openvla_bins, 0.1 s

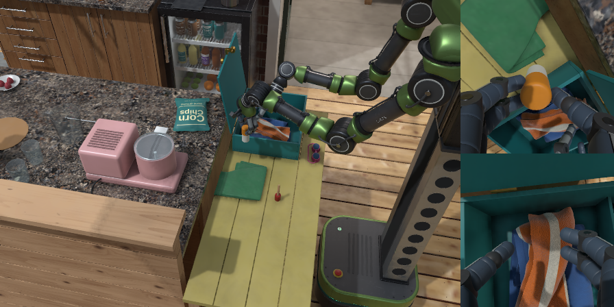R 123 -183 2034, -47 54 70, 21 -70 69, 51, tips 0 -35 145, 12 33 146, -12 34 146. L 65 -105 1860, 1 69 72, -60 -57 56, 24, tips 0 21 145, 12 -21 147, -12 -19 146. Base. Camera 1472, -1 -70 -72

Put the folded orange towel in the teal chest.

133 129 130 126 135 124 122 128 128 128 128 128 128 128 128 128 128 128 128 128 128 128 18 128 128 128 128 128 128 128 128 128 128 128 128
